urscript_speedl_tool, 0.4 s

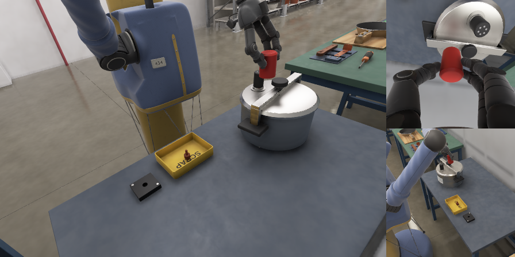R 208 244 669, 34 90 -27, 65 -2 76, 41, tips 0 -32 176, 15 31 178, -15 32 178. Base. Camera 1322, -6 59 80, 99 10 0

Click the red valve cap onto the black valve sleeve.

speedl(in_tool([0.109, 0.150, -0.051, 0.03, 0.03, -0.04]), a=5)
rq_move(211)
set_thumb([0.000, 0.000, 0.000])
set_index([0.000, 0.000, 0.000])
set_middle([0.000, 0.000, 0.000])
set_base([0.000, 0.000, 0.000])
